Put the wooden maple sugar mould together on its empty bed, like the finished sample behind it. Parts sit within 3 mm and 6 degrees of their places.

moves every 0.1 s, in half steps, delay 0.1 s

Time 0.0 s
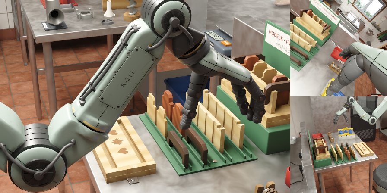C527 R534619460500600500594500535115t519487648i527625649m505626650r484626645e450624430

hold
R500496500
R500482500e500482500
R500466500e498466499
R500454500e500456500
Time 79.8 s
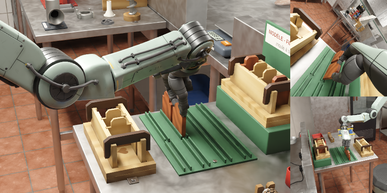C527 R521653537517598505468500595019t520529648i520583650m508552585r487549576e454598459

R498434499m500500496r500500497
R492432491500510500500m500500496r500501497
R482444481500524500500m500500496r500501497
R474454475502530501500
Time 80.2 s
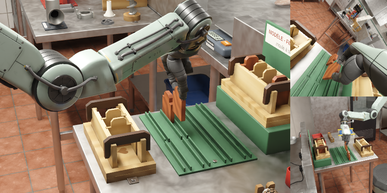C527 R520640536517598505474500596019t520529648i520583650m508552580r487549572e453599458

R471460469500536503500m500501497r500501497
R466476463499544502500
R461490459498550499500
R454494456500556500500m500501499r500501498
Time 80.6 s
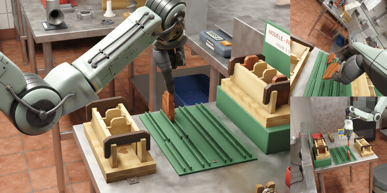C527 R513633528518598500504499600020t520529648i520583650m508553577r487551569e444608453

R448490449499564502500
R446490442497570500500
R443490440497572500500
R443490440499574502500
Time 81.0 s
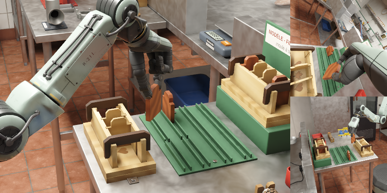C527 R501630515515599492552499586020t520529648i520583650m508554576r487552567e428619446

R445490441497572500500
R448490443497568500500
R456494452497558500500
R469500465497544500500
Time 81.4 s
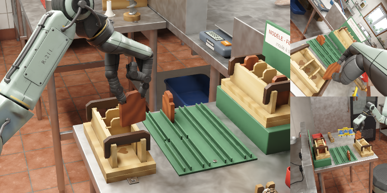C527 R489628502509599486588499548020t520529648i520583650m508554576r487552567e415624442

R482512481497526500500
R492518494
R498512499
R500504500497500500500
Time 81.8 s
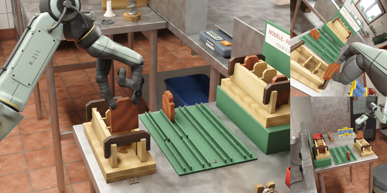C527 R485630499506599484595499533020t520529648i520583650m508554576r487552567e411625440

hold
hold
R500506500
R500514500502500501500
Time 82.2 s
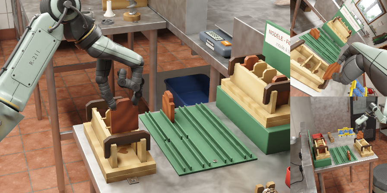C527 R485631499506598483595499533020t520529648i520583650m508554576r487552567e411625440

R500516500
R498516499
R500518500
R500522500
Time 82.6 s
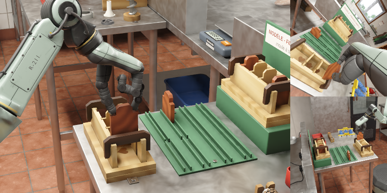C527 R485634498506599484595500532020t520529648i520583650m508554576r487552567e410625439

R500532500
R500542500
R498548499
R500546500
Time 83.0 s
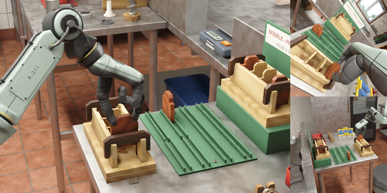C527 R485642499506599484595500532020t520529648i520583650m508554576r487552567e408626436

R500536500
R500522500
R500510500
hold
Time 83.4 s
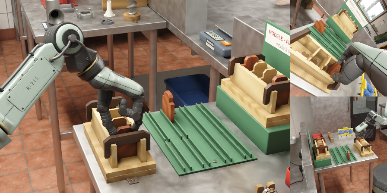C527 R485649499506599484595500532020t520529648i520583650m508554576r487552567e405627433

hold
Rt500507499i501493499
Rt501500500i500500501
Rt500499500i500501500
hold
Rt500499500i500501499
Rt500499500i500501500
Rt500495500i500505500m500500501r500500501
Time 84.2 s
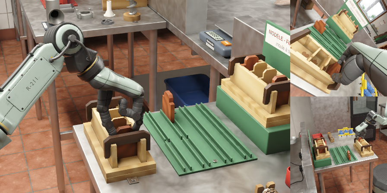C527 R485649499506599484595500532023t520527648i520585650m508554576r487552567e405627433

Rt500491500i500508500m500499506r500498506
R498502499i500509500m500500507r500497508
Rt500493500i500507500m500500507r500497508
Rt500493500i500505500m500500507r500499506
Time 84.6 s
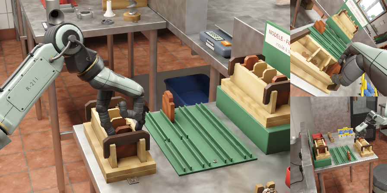C527 R485649499506599484595500532030t520523648i520592649m508553582r487549574e405627433

Rt500492501i500504501m500499506r500500504
R500492500i500499501r500500503
R500476500t500493501i500497500m500500502
R502456507500494500500t500499500r500500501
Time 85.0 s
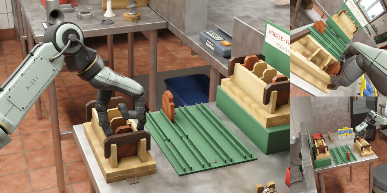C527 R485648499506599484595500532038t520517649i520595650m508552589r487548579e405627433

R509440517500486500500t500503500
R522452540500470500500
R533488567500448500500
R543512588500432500500
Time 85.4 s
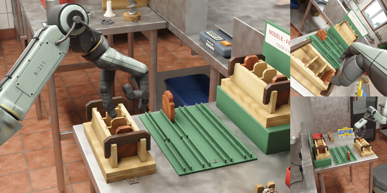C527 R489638505509598485587500549035t520519649i520593650m508553589r487548580e410625438

R548518597500422500500
R550518595502422501500
R547518588503428500500
R544516583503434500500
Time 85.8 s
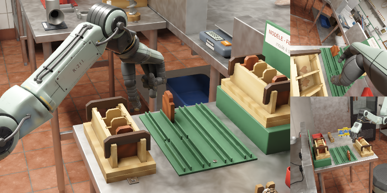C527 R499642526515598490547502588035t520519649i520593650m508553589r487548580e423620447

R537514573504442501500
R533512562504450501500
R529512556503454500500
R526510554503458500500
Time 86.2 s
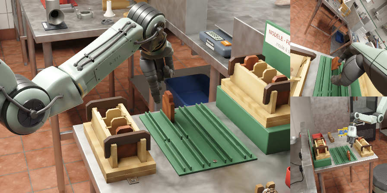C527 R507645542517599498506501600035t520519649i520593650m508553589r487548580e437611457

R524510547503462500500
R525510543503466500500
R521508537503470500500
R515506530500476500500
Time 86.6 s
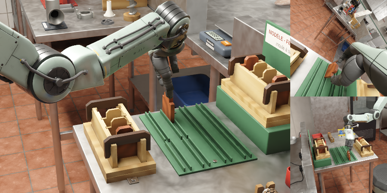C527 R513647553517599504477500597035t520519649i520593650m508553589r487548580e449598465

R509504517500486500500
R502500507
hold
hold
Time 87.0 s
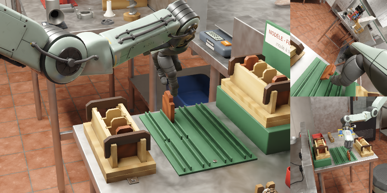C527 R514648556516599505468500595035t520519649i520593650m508553589r487548580e454590470

hold
R500516500500498500500t500503500i500497500
R500532500t500505500i500496500
R500534500i500496500
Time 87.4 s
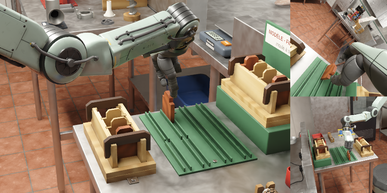C527 R514650556516599505468500595033t520520649i520592650m508553589r487548580e454590470

R500526500t500505500i500496500
R500514500t500504500i500496500
Rt500504500i500496500
Rt500505499i500496500
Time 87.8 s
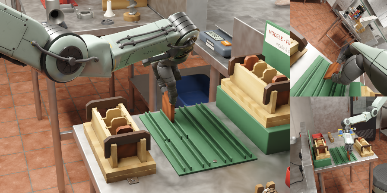C527 R514655556516599505468500595025t520526649i520587650m508553589r487548580e455590470

Rt500505499i500496500
Rt500501500i500496500
Rt500504499i500495499
Rt500510498i501490498m500500496r500500497
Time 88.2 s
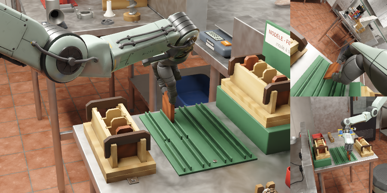C527 R514655556516599505468500595021t520528649i520585650m508553589r487548580e454590470

R500498500t501516497i502486497r500500496
R500486500t501515497m500500496
R500468500t501515497i502485497m500500496r500500496
R498444499500502500500m500500496
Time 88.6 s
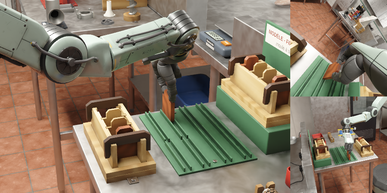C527 R514653556516599505468500595019t520530648i520584650m508553585r487548576e454590470

R494430498500506500500m500500496r500500497
R483444492500518500500m500500496r500501497
R473466486500528500500
R468478482500534500500m500500497r500501497
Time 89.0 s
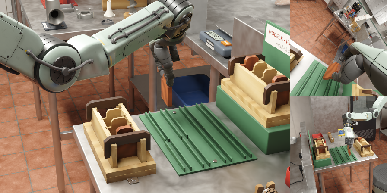C527 R512640555517598504477500597019t520530649i520583650m508553580r487549572e451594468

R468478482500536500500m500501497r500501497
R461478479499542502500
R456478475499548502500
R451476474498552499500r500502499
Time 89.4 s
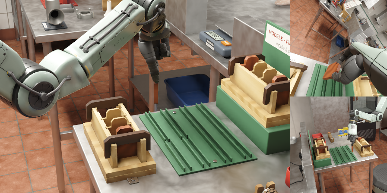C527 R504635550517599499508500600020t520530649i520583650m508554576r487550568e440605464

R447474471498558499500
R441472468497566500500
R438470466497570500500
R436468465498572499500
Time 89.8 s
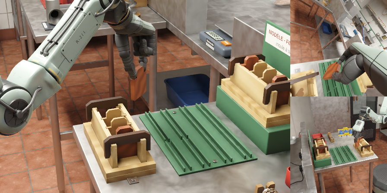C527 R491629543515599491552500585020t520530649i520583650m508554576r487552568e427613460

R435470464497574500500
R436474465497572500500
R450500473497558500500
R466532481497540500500
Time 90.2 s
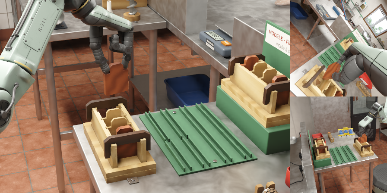C527 R477623535509599486589499546020t520530649i520583650m508554576r487552568e417616462

R483540489496520502500
R495530496
R500516500
hold
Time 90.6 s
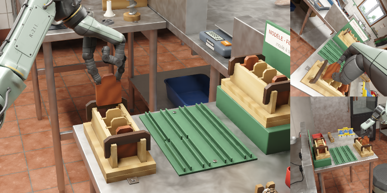C527 R474630533506598484594500533020t520530649i520583650m508554576r487552568e413617461

hold
hold
R500504500501502498500
R500512500503502500500
R498516499
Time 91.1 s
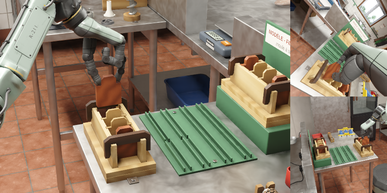C527 R474631533506598484594500533020t520530649i520583650m508554576r487552568e412618461

R498516499
R500516500
R500520500
R500532500
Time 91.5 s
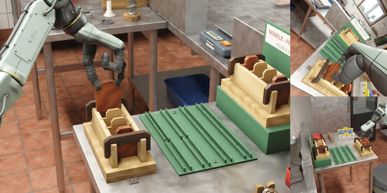C527 R474635533506599484594500533020t520530649i520583650m508554576r487552568e412619459

R500544500
R500548500
R500544500
R500534500
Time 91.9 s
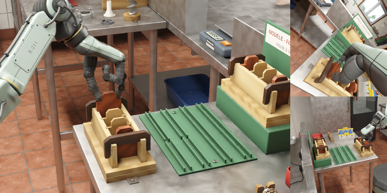C527 R474643533506599484594500533020t520530649i520583650m508554576r487552568e410620456

R498524499
R498512499
hold
hold
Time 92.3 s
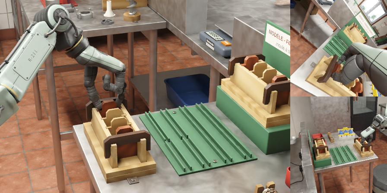C527 R474649533506599484594500533020t519530649i520583650m508554576r487552568e409621454

Rt501508499i501492499
Rt500501500i500500501
Rt500499500i500501500
hold
Rt500499500i500501499
Rt500499500
Rt500495500i500505500m500500501r500500501
Rt500490500i500509500m500499506r500498505
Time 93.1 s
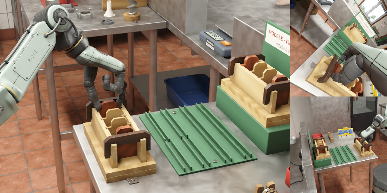C527 R474649533506599484594500533023t519527649i520586650m508554576r487552568e409621454

Rt500486499i500513500m500500507r500499506
Rt501485500i500512500m500500507r500499506
Rt501486500m500500507r500499506
Rt500495500i500499500m500499506r500498505
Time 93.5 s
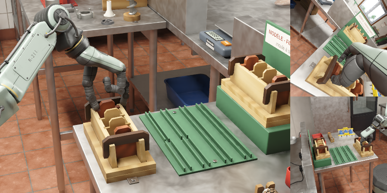C527 R474649533506599484594500533040t519517648i519598650m508553583r487551573e409621454

R500490500t500503500i500496500r500498504
R500476500t500506500
R501456498i500498500
R502434494r500500501
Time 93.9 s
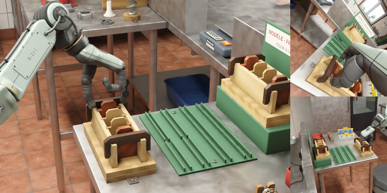C527 R474647533506599485594499533041t520514648i520597650m508552589r487548579e410621454

R508430471
R516448438502500501500
R523470413506500502500
R528484400506500502500
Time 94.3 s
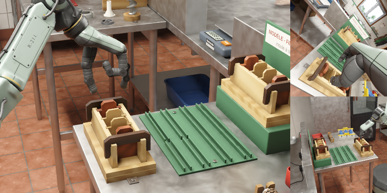C527 R475633526506599486594499533039t520516648i520596650m508552589r487548580e411621454

R529492396505502504500
R528496397503502502500
R528496400504500501500
R528494400504500501500
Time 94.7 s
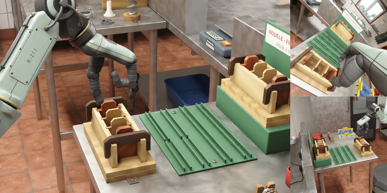C527 R481631503504599491595499532039t520516648i520596650m508552589r487548580e410625440

R528494397503502502500
R528494397505502504500
R528494400506500502500
R528496400504500501500
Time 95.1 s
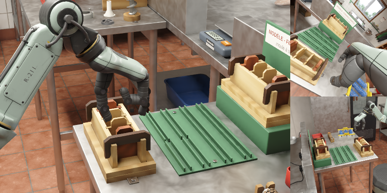C527 R488629481502600495595500532039t520516648i520596650m508552589r487548580e408627429

R526496406504500501500
R523496416
R517496437502502501500
R511498460
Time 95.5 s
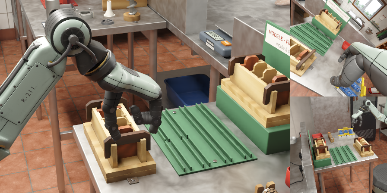C527 R493628460501600499594499533039t520516648i520596650m508552589r487548580e406628423

R506498479500500500500
hold
R500500500
hold
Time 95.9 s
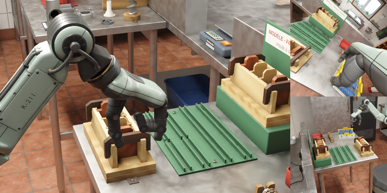C527 R495628454500600500595499532039t520516648i520596650m508552589r487548580e406628422

hold
hold
hold
hold
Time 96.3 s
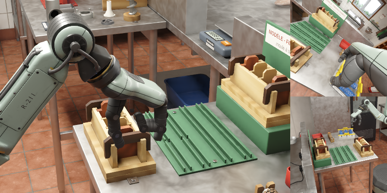C527 R495628454500600500595500532039t520516648i520596650m508552589r487548580e406628422

hold
hold
hold
hold
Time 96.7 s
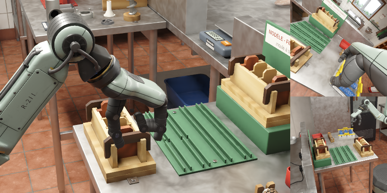C527 R495628454500600500595500532039t520516648i520596650m508552589r487548580e406628422

done
